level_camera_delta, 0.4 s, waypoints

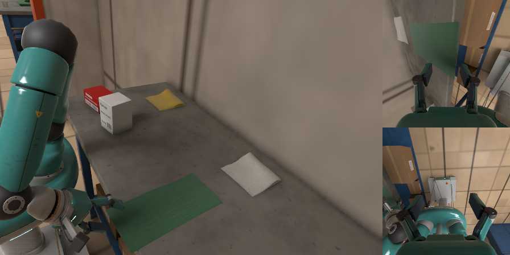R -333 338 42, 0 100 0, -82 0 -58, 96. L -142 526 382, 59 70 41, -57 72 -40, 63. Camera 1453, 6 54 84, 99 -11 0

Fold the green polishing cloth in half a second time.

L503521503
